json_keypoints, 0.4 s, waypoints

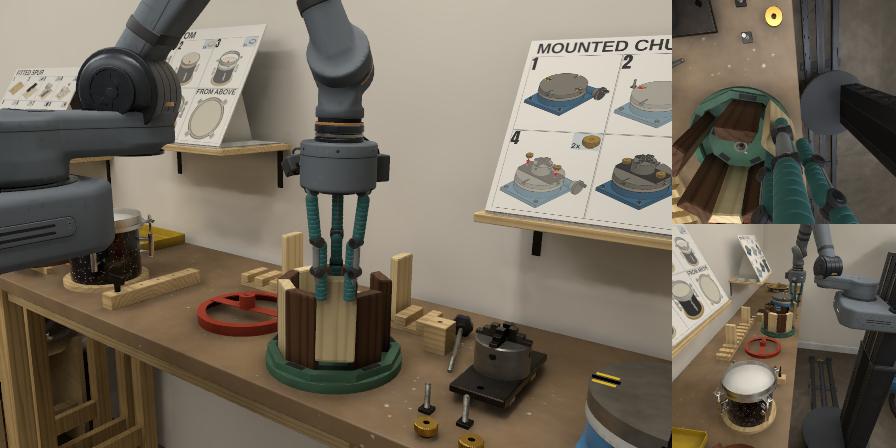R 353 -263 158, -1 1 -100, -81 -58 0, 27. Base. Camera -251 -705 414, 79 58 -22, 59 -81 1
{"arm": {"points": [353.7, -264.3, 278.2, 372.3, -249.5, 158.2, 333.8, -277.1, 158.2]}, "base": [0.0, 0.0, 0.000]}

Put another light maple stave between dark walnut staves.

{"arm": {"points": [364.1, -253.1, 266.7, 379.4, -241.1, 146.8, 348.6, -262.7, 146.6]}, "base": [0.0, 0.1, 0.000]}
